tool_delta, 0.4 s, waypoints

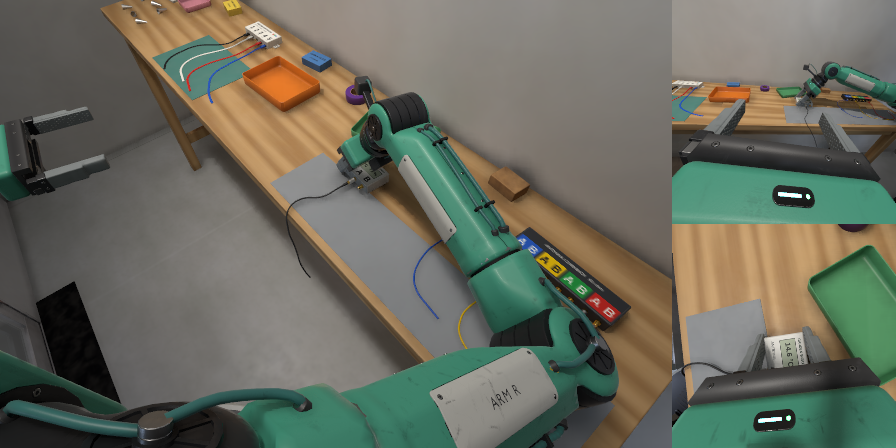R 3 538 565, -32 82 48, 83 -1 56, 54. L -387 347 435, 85 10 51, 51 6 -86, 110. Camera 1339, -5 80 60, 100 7 0

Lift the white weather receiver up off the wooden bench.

R504505498500500500490 L500500499500500500500
